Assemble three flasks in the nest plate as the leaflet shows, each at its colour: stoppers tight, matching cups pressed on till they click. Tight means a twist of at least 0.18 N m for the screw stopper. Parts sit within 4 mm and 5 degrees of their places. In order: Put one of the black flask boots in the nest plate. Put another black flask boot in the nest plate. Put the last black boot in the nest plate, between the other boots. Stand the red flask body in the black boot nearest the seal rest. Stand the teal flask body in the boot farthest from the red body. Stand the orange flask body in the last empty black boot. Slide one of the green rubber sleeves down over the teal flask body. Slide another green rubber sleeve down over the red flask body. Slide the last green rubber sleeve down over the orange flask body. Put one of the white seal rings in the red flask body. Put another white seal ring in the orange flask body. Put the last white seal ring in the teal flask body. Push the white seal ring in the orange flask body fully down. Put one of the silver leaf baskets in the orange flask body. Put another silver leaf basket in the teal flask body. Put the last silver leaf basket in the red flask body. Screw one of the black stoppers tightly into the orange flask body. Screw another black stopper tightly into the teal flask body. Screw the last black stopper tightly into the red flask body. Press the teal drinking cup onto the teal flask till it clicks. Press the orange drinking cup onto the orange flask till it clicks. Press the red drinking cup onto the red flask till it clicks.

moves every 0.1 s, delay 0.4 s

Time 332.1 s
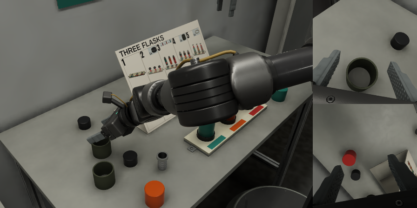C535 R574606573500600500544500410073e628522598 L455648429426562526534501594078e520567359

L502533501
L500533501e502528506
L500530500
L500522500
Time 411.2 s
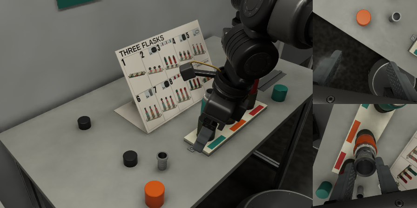C535 R564618467500600499400500509033e567523524 L525605375476596511543500590074e566529312

hold
hold
R500500500499500500515
hold
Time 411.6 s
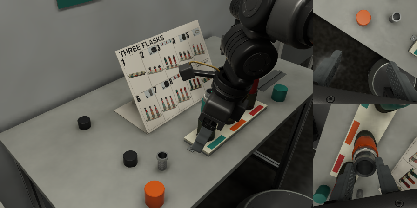C535 R564622467500600499400500509033e565526523 L525605375476596511543500590074e566529312

hold
hold
hold
hold
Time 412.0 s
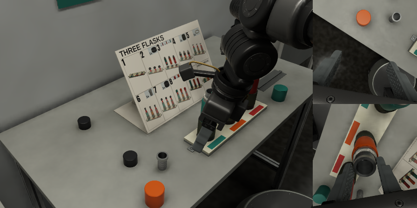C535 R564622467500600498400500509048e565526524 L525605375476596511543500590074e566529312

R500488510 L495511510499500498479
R501478522 L490524520498500496500
R502478539 L485535530497500495500
R503486552501500500500e521486546 L482539535497500495500
R503491558e524490552 L481542537497500494500
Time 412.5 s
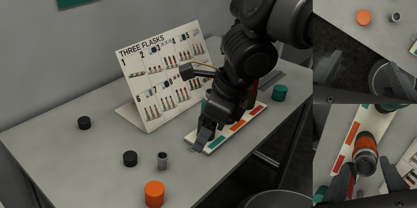C535 R564619469500600498400500509048e566525525 L524608377478597511543500590073e564529314

R504493558e527494553 L481543536497500494500
R505493557 L481543535497500494500
R504494557 L481542535497500494500
R504494557 L481542536497500494500
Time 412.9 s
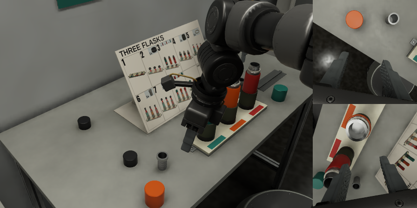C535 R565613489499600498400500509048e574519542 L517624391486599506543500590053e548532330

R504494557 L482540535497500494500e478523551
R504493557 L484536531498500495500
R504493557e541501537 L487528524498500497500
R505494557501500500500e542494529 L493516514499500498500
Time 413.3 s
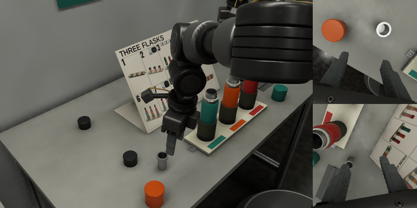C535 R567611511499600498400500509048e587520564 L510641405495600502543500590053e535541351

R504493557e541495525 L497506505
R504493557e539502524
R504493555
R503495549
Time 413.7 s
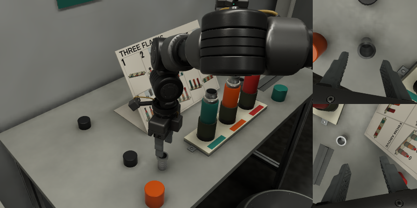C535 R569608535500600499400500509048e604520579 L505651413501600500543500590053e530549367

R502496538
R501497522
hold
hold
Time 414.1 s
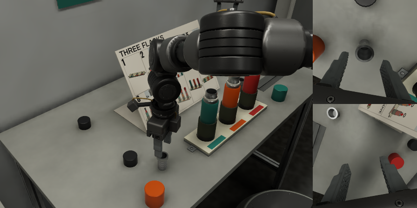C535 R570606553500600498400500509048e619522589 L505651413500600500543500590053e530549367

R500500499
R500500500501500500500
L500505500
R500500500 L501514499
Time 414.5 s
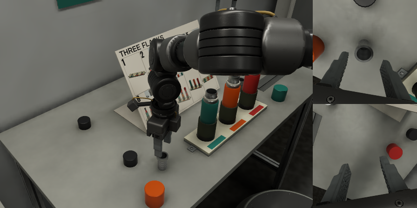C535 R570605559500600499400500509048e622523590 L505651413500600500543500590053e530549367

L501521499
L500520500
L500514500
L500506500
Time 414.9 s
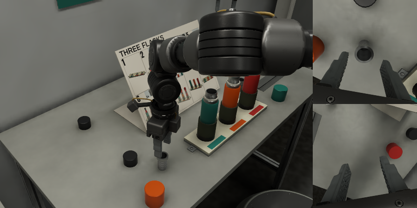C535 R570606559500600500400500509048e621523590 L506654413500600500543500590053e530551367

hold
hold
L500500500500500501477
hold
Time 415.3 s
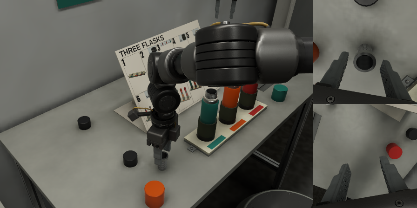C535 R570606559500600500400500509048e621523590 L505659413500600500543500590053e529555368

hold
hold
hold
hold
L500500500500500500494
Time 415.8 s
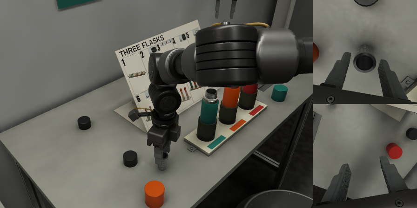C535 R570606559500600500400500509048e621523590 L505659413499600500543501590035e529555368

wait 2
L505484503
L510468508
L517456515
L523453520500500499500
L527451523e505465508
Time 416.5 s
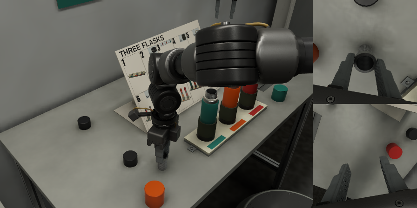C535 R570606559500600500400500509048e621523590 L506657413499600500543500590034e529554368

L528451525e506464511
L528452525e507465513
L528452524
L528452525
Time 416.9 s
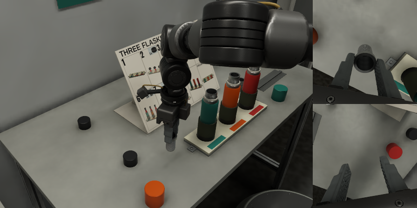C535 R570606559500600500400500509048e621523590 L514639420499600500543500590034e531542368

L529453526
L532458529
L535465530
L534477529
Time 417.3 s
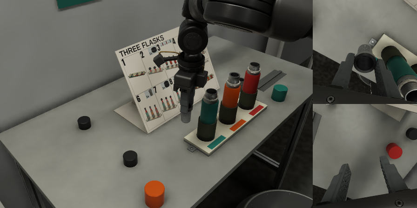C535 R570606559500600500400500509048e621523590 L526618431499600500543500590034e534528374

L530487526
L518497516e503494516
hold
hold
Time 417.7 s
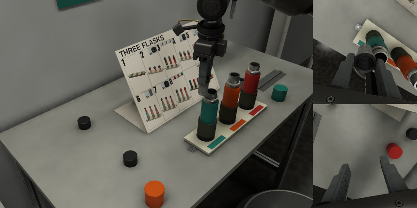C535 R570606559500600500400500509048e621523590 L538606441499600500543501590034e538518383

hold
hold
L500506500
L500513500
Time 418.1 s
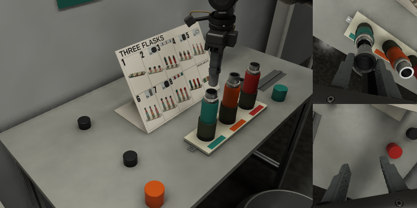C535 R570606559500600500400500509048e621523590 L543605445500600500543500590034e539517387

L500515500
L500511499
L500508499
L500507500
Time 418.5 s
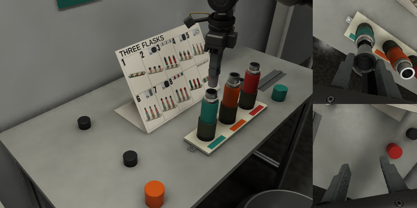C535 R571606559500600500400500509048e621523590 L543608445500600500543500590034e538518387

L501505500
hold
hold
hold
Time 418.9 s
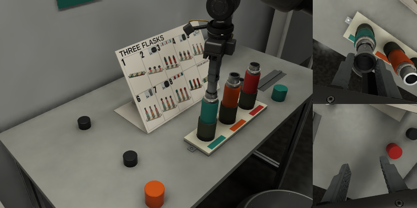C535 R570606559500600500400500509048e621523590 L543611445500600500543500590034e537521388

L500511500
L500521500
L500525500
L499521500
L500513499
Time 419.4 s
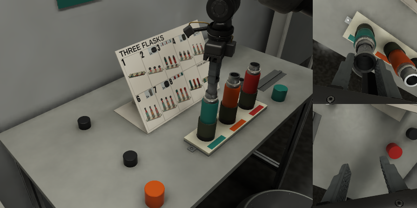C535 R570605559500600500400500509048e621523590 L543613445500600500543500590034e536522388

hold
hold
hold
hold
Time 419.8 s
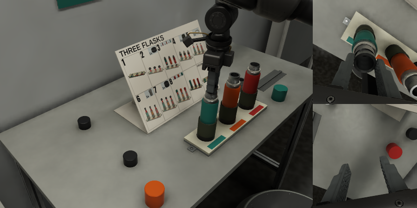C535 R570606559500600500400500509048e621523590 L542621445500600500543500590034e534529390

L500500500500500500514
L500500500
hold
hold
